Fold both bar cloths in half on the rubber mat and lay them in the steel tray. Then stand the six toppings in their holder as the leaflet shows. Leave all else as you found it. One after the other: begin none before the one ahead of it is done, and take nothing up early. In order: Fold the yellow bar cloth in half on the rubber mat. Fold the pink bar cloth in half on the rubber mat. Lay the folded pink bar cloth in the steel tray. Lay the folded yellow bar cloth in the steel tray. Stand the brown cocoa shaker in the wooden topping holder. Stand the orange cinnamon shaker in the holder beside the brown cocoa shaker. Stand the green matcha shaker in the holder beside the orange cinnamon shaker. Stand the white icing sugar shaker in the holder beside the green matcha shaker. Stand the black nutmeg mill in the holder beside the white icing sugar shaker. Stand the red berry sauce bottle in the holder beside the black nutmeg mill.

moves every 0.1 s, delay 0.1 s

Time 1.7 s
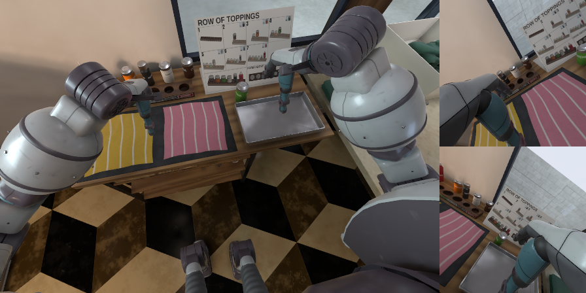C564 R543601352499600501478499597119t521486652i530630654m506630655e627615279 L442619342500600500521500402119t522514652i530370654m506370654e367610246

hold
hold
hold
hold
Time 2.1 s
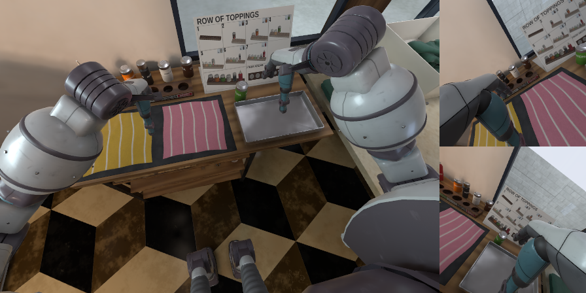C564 R543602352499600500478500598119t521486652i530630654m506630655e629615277 L442619342500600499521499402119t522514652i530370654m506370654e370610244

hold
hold
hold
hold
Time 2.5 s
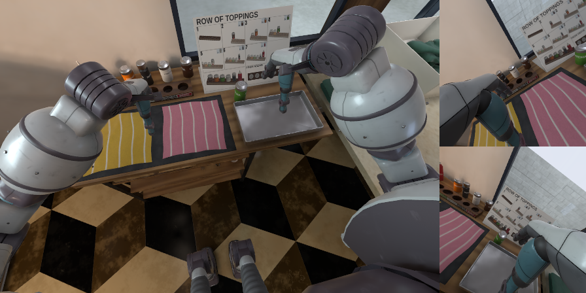C564 R543602352499600500478500598119t521486652i530630654m506630655e629615278 L442619342500600500521500402119t522514652i530370654m506370654e369610245

hold
Li502500500m501500500
Li503500500m502500500
Li503500500m503500500
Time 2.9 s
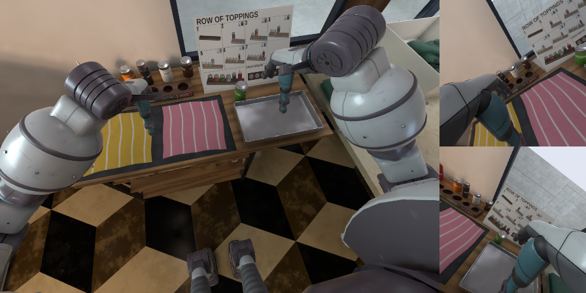C564 R543602352499600500478500598119t521486652i530630654m506630655e629615278 L442619342500600500521500402119t522514652i531371654m506370654e369610245

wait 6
Ri501500500m501500500
Ri503500500m502500500
Ri503500500m503500500
hold
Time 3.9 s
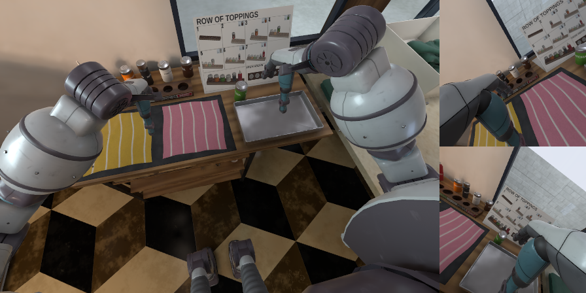C564 R543602352499600500478500598119t521486652i531629654m506630655e629615278 L442619342500600500521500402119t522514652i533371654m509370654e369610245

hold
hold
hold
R489503499t500501500i501496501m500499500 L494502499t500499500i500504501m500501500
R476507498t500504501i501493501m500496500 L486504498t500496501i500507501m500505500
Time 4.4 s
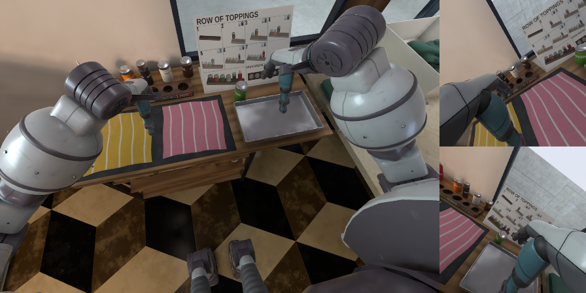C564 R543602352499600500478500598119t521486652i533629654m509630655e629615278 L442619342500600500521500402119t522514652i533371654m509370654e369610245

R461512497t500507501i500491500m500492500 L477508498t500493501i500509500m500508500
R450515497t500509501i500490500m500490500 L471509498t500491501i500510500m500510500
R443517496t500510500i500490500m500489500 L467511496t500490500i500510500m500510500
R441517496t500510500i500490500m500489500 L466511496t499490500i500510500m500510500
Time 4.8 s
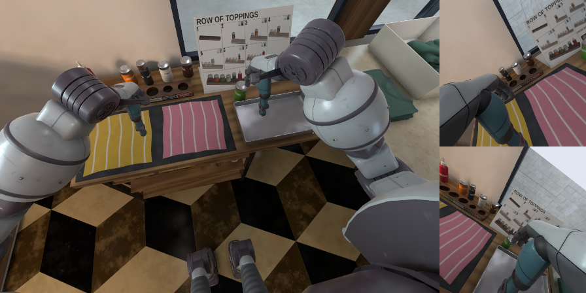C564 R527607351499600500478500598103t522496653i534617655m509621654e619620284 L433622341500600499521499402102t522504653i533383655m509380654e364608238

R440518496t500510500i500490500m500490500 L466512496t499490500i500510500m500511500
R440518496t500511500i500490500m500490500 L466511496501500500500t500489500i501510500m500511500e480481470
R440518495501501500500t500511500i500490500m500490500 L466511496t500489500i501510500m500511500
R440518495t500511500i500495500m500489500 L465511496t500489500i500505500m500510500
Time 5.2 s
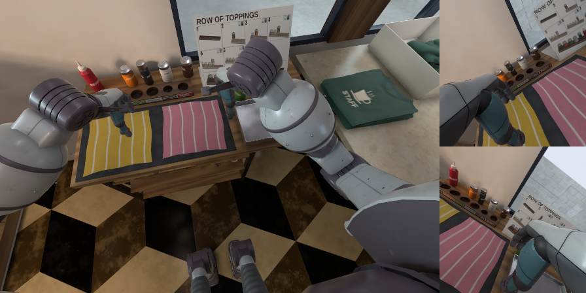C564 R502614349500600500478500598076t522509653i534603655m509607654e598627291 L419627339500600500521500402076t521491653i534397655m509394654e356602226

R440519495t500504500i500496500m500495500 L465512496t500497500i500504500m500505500
R441518496t500503500m500496500 L466511496t500497500m500504500
R441518496t500498500i500499500m501500500e454506506 L466512496t500497500i500502500
R440518496t500506500i500497500m500496500e455504506 L466511497t500497500i500502500
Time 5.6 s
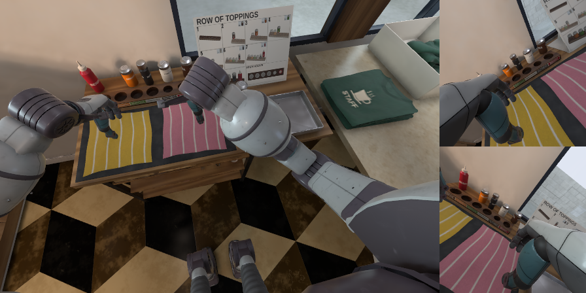C564 R481620348500600501479499598063t522516653i534598655m509599655e578632294 L407631338500600500521500402063t521485653i534402655m509401654e350594216

R440518496t500501500i500499500m500499500e454504503 L466512497501501500500t501490499i499506499m500506499
R440518496t500502500i500499500m500499500e453503500 L466511496t500499500i500501500m501500500
R441518496e454501499 L465511496i500498500m500499500
R441518495e455500498 L465511496
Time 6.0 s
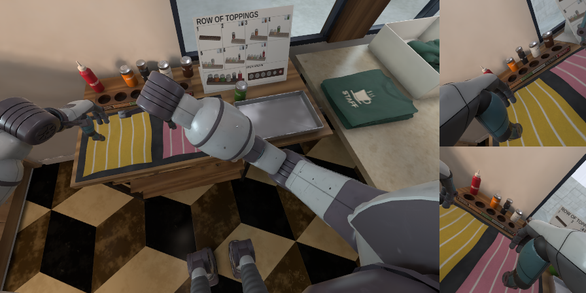C564 R454628346500600500479500598059t522518653i534597655m509597655e558633296 L391636336500600500520500402054t522479653i533405654m509404654e346586207

R441518496e455498498 L466512496
R441518496e455497497 L467511496
R443518496e457495496 L467510497
R447516496501501501500e463490503 L469510497
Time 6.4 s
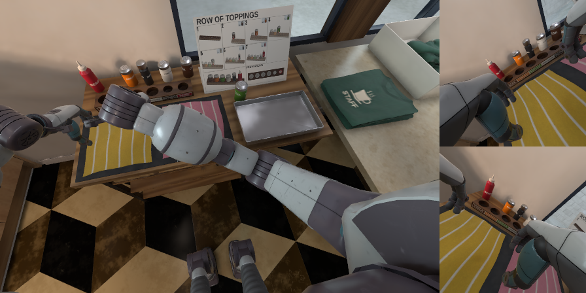C564 R430636344500600500479500598059t522518653i534597655m509597655e539632295 L377641334500600501520501402058t521481653i534403654m509403654e342578201

R458512498e475485513 L476508497
R471509499e486484518 L483506498
R485505500e495490512 L492503499
hold
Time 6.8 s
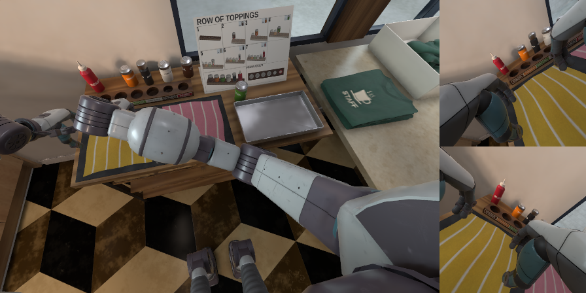C564 R414640343501600501480499598059t522518653i534597655m509597655e528627299 L368644333500600501520501402058t521481653i534403654m509403654e341573198

R501501500 L500499500
hold
hold
hold
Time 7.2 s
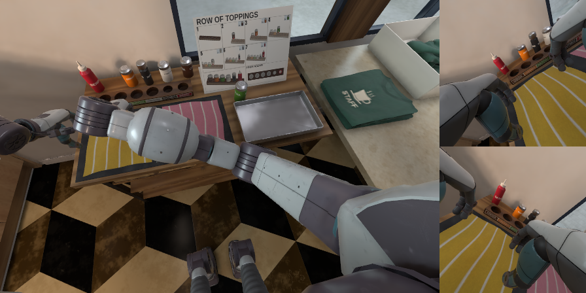C564 R413641343500600501480499598059t522518653i534597655m509597655e527626300 L368644333500600501520501402058t521481653i534403654m509403654e340572198

R503508501e508497508 L504507501
R507515502500499500500e516495514 L508514501
R511522504e520499510 L511521502500499500500
R511522504500499500500 L511521502
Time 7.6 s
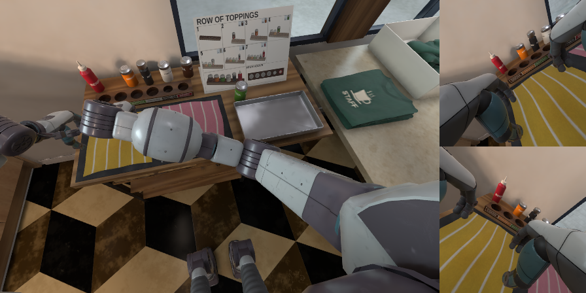C564 R415645343500600502479498598059t522518653i534597655m509597655e530625303 L370648334500600501521501402058t521481653i534403654m509403654e341575198

R508522502 L508521501
R503518501 L503518500
R500515500 L500515500
R500513499 L500514500
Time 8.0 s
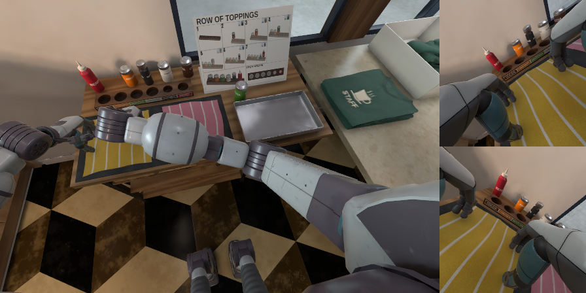C564 R418653344500600501479499598059t522518653i534597655m509597655e535627302 L372655334500600501521501402058t521481653i534403654m509403654e344582199

R501509500 L500509500
hold
L500505500
Rt499500500
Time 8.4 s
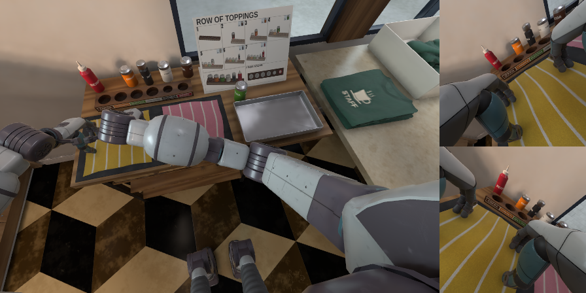C564 R418655345500600501479499598058t522518653i534597655m509597655e536628302 L372657334500600500521500402058t521481653i534403654m509403654e345584200

hold
Rt499503500i500496500m500496500 Lt501496500i500503500m500503500
Rt499505500i500495500m500495500 L500504500t501495500i500505500m500505500
Ri500495500m500495500 L499503500
Ri500495500m500495500 Li500505500m500505500
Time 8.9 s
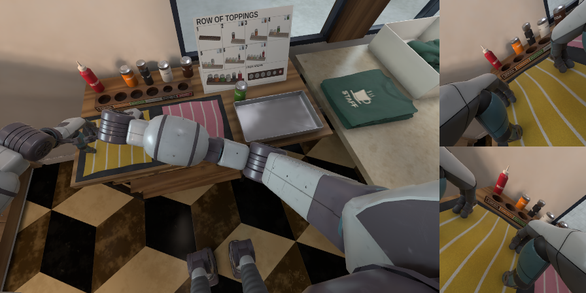C564 R418655344500600501479499598055t522519653i533594655m509594655e536628302 L372657334500600500521500402055t521481653i534405654m509405654e345584200

Rt499505500i500495500m500495500 Lt501495500i500504500m500505500
Ri500495500m500495500 Li500504500m500505500
Rt500506500i500495500m500495500 Lt500499500i500504500m500505500
Ri500495500m500495500 Li500504500m500505500
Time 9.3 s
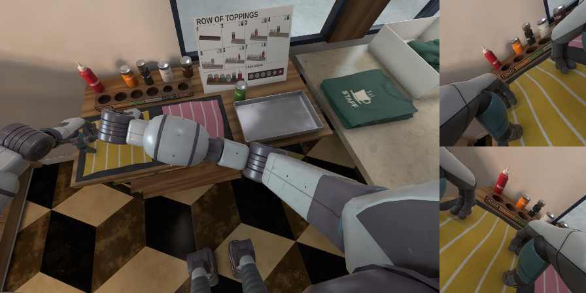C564 R418655344500600501479499598048t522520654i533588655m509588655e536628302 L372657334500600500521500402049t521480653i534411654m509411654e345583200

Rt500502500i500495500m500495500 Li500504500m500505500
Ri500494500m500495500 Li500504500m500505500
Ri500494500m500495500 Li500504500m500505500
Ri500494500m500494500 Li500504500m500505500
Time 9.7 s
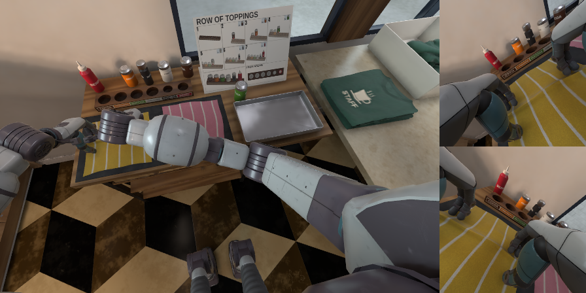C564 R418655344500600501479499598042t522520654i533582655m509583655e536628301 L372657334500600500521500402044t521481653i534415654m509416654e345583200

Ri500494500m500494500 Li500504500m500505500
Ri500494500m500494500 Li500504500m500505500
Ri500493499m500494499 Lt500499500i500504500m500505500
Ri500492499m500494499 Li500504500m500506500
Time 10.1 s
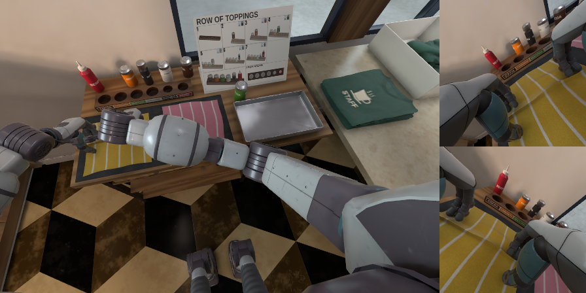C564 R418655345500600501479499598036t522519654i534575655m509575655e536628301 L372657334500600500521500402039t521481653i534421654m509422655e345584200

Ri500493500m500495500 Li500505500m500506499
Ri500495500m500495500 Li500505500m500501499
Ri500494499m500495500 Li500505500
Ri500493499m500495500 Li500505500
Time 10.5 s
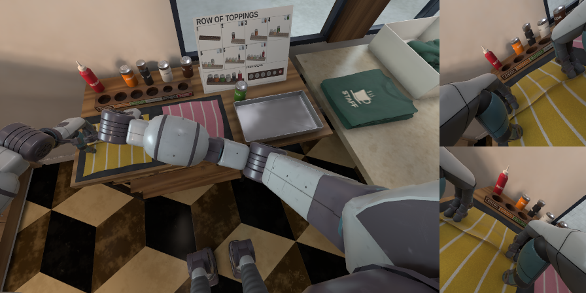C564 R418655345500600501479499598027t522520654i534568655m509568655e536628301 L372657334500600501521501402034t521481653i534427655m509427654e345584199

Rm500495500 Li500505500
Rt499508500i499498500m500499500 Li500506500
Rt500518498i498496498m499496498 Li500507499
Rt501529494i497491496m499491495 Li500508499
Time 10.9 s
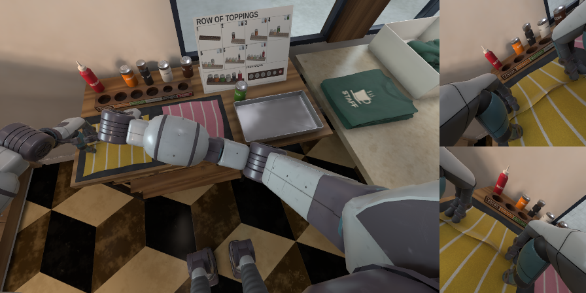C564 R418655344500600501479499598021t522521654i534562655m509563655e536628301 L372657334500600501521501402033t521481653i534431655m509425654e345584199

Rt502533492i497488495m498487494 Lt500493500i499505499
Lt501484499i498505498m500505499
Rt502516495 Lt502474496i497508496m499510496
Rt502514495 Lt503467493i497511495m499512495
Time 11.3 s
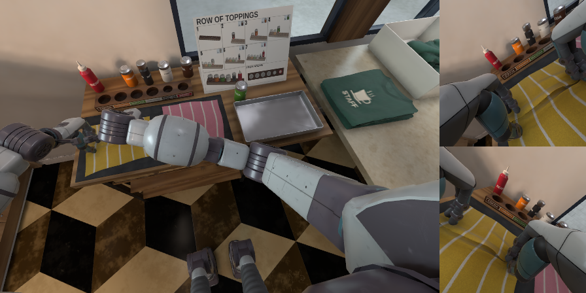C564 R418655345500600501479499598000t522545650i533557653m507553650e536628302 L372657334500600500521500402026t521479653i533438654m509426654e345583199

Rt502514496 Lt502474493i498510497m499510496
Lm500507498
R500503500t502514496 Lt502489497i498508497m500505499
Rt502514495 Lt502488496m500506499
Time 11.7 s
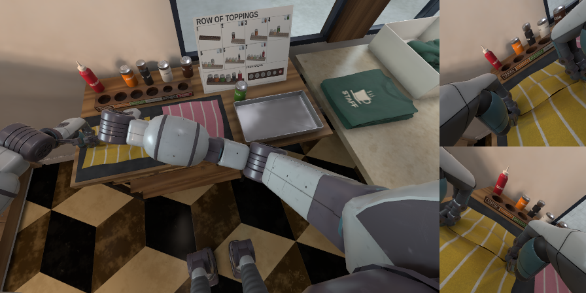C564 R418655344499600501479499598000t522547650i533557653m507554650e536628301 L372657334500600501521501402000t522454649i533444653m508439650e345584199

Lt502487497m500506499
Lt502486496m499507498
Lt502485496
Lt502485495m499507497
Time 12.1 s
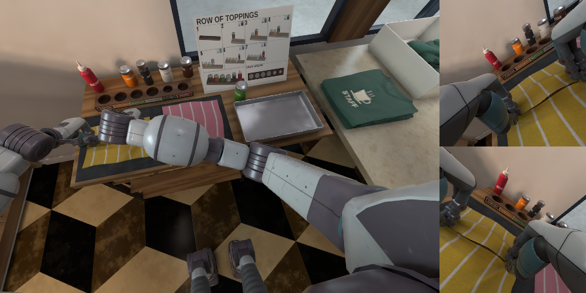C564 R418655345499600501479498598000t522548650i534558653m507554651e536628301 L372657334500600501521501402000t522453650i533444653m509440651e345584199

Lm500507497
Lt503485495
Lm499508497
Lt502484494
Lm499508496
hold
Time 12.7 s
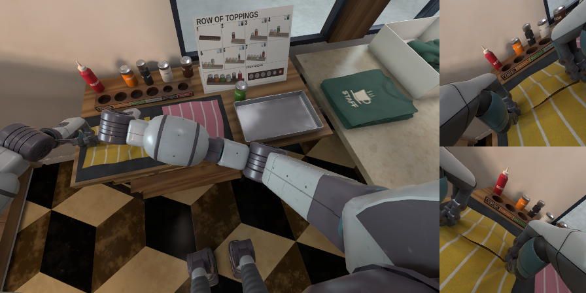C564 R418655345499600501479498598000t522548650i534558653m507554651e536628301 L372657334500600501521501402000t521453650i533444653m508442652e345584199

R500501500 L500502500
R500491500 L500492499
R500480500e498493508 L501480499
R500472500 L500472500
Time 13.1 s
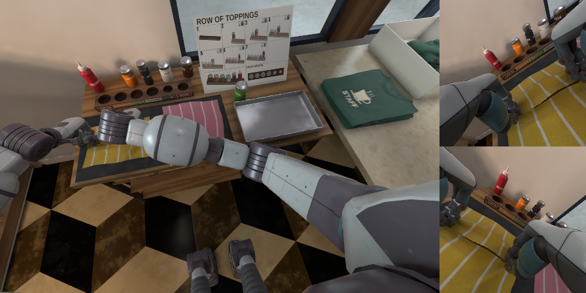C564 R418655344500600501479499598000t522548650i533557653m507554651e536628302 L372657334500600501521501402000t522453650i533444653m509441652e345583199

R500472500 L500472500
R500483500m500495497 L500483500
hold
Li497507497m499503498
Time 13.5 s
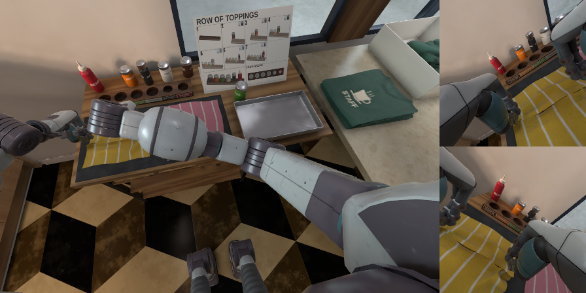C564 R418644344500600502479498598000t522548650i533557653m506554650e534625305 L372646334500600501521501402000t522452650i533443653m509444651e342578199

Ri497495496m502500498 Li497505496
Lm499503497
Rt502510496i498497497m501501499 Lt502488496i499503497m500501498
R500501500t500498500i501507500m501512502 L500501499t500501500i501493501m500490502
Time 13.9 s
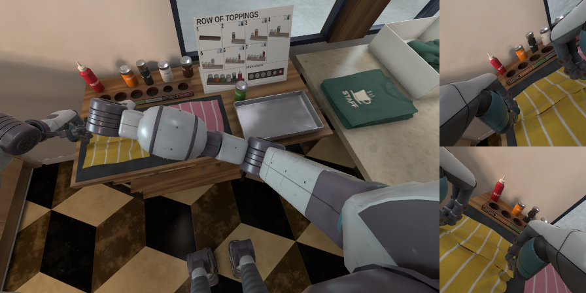C564 R418644344500600501479499598000t522550649i533560653m507556650e534625305 L372646334500600501521501402000t522451650i532440653m508443651e342578199

R500502500t499484503i502516502m501522504 L500502500t499515503i502482502m501477504
R500503500t499480504i501521502m501526504 L500503500t499520504i503476503m500481503
R500503500t499484503 L500503500t499516503i500483501m500484502
R500503500i500510500 L500504500t500507501
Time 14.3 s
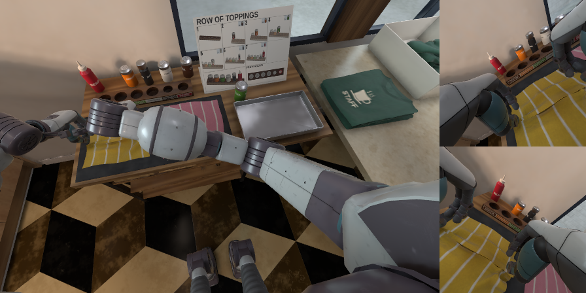C564 R418644344500600501479499598018t521538652i534575655m508577654e534625304 L372647334500600501521501402018t521462652i535423655m509423654e342578199

R499505496 L501505499i499499499m500496500
R498509491t501500501i499502500m501500500 L501509498e500501500
R497512488 L501511498t500499500
R498513490 L501513499
